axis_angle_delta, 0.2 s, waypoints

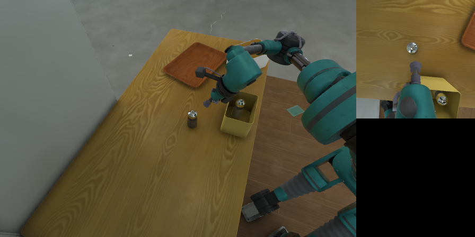R 282 -425 134, 37 -31 -87, -46 -88 12, 40. Camera 517 -80 638, -20 -54 -82, -92 40 -4

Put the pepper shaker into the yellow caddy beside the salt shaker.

position: 1.7 -0.1 -0.6; rotation: 0.31 -0.94 0.10 0.3
